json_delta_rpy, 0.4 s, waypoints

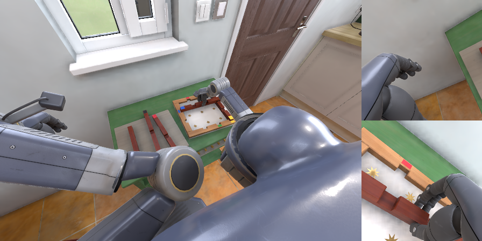R 486 -494 809, -1 -4 -100, 96 -29 0, 18, tips 15 30 125, 23 63 126, 6 64 125, -10 42 56, -22 42 51. L 419 118 1061, 0 0 -100, -100 0 0, 96, tips 15 12 123, 21 -106 124, 4 -106 125, -13 -107 122, -28 -104 102. Base. Camera 94 -47 1370, 50 -36 -79, -58 -81 0

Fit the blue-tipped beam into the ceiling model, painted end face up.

{"right": {"position": {"x": -0.5, "y": 0.0, "z": -6.1}, "rotation": {"roll": 0.1, "pitch": 0.1, "yaw": 0.0}, "grip": 0.04, "thumb": {"thumb_x": 2.1, "thumb_y": 19.0, "thumb_z": -5.8}, "index": {"index_x": -0.8, "index_y": -9.7, "index_z": -2.8}, "middle": {"middle_x": -0.4, "middle_y": -7.9, "middle_z": -3.5}, "ring": {"ring_x": -0.1, "ring_y": 0.2, "ring_z": -0.3}, "little": {"little_x": 0.6, "little_y": -0.8, "little_z": 0.7}}, "left": {"position": {"x": -0.1, "y": 0.0, "z": 0.1}}, "base": {"forward": -0.1, "left": 0.0, "turn_left": 0.0}}
